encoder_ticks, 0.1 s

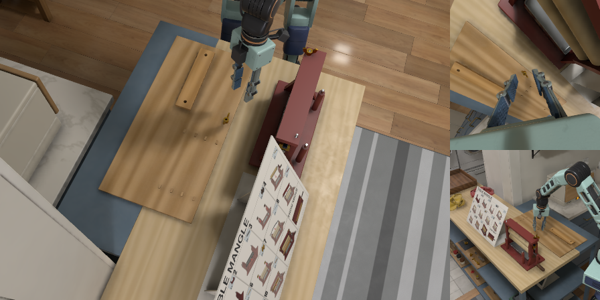R joints -11 32 -25 107 21 37 22, 540 -85 142, 15 -4 -99, 73 67 8, 41. Torso joints 437. Base. Camera 1169 -136 1108, -42 2 -91, -8 100 5
1922,2411,1759,3261,2285,2467,2297,41,437,0,0,2048

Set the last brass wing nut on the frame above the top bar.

1975,2449,1801,3235,2273,2451,2187,41,437,0,0,2048
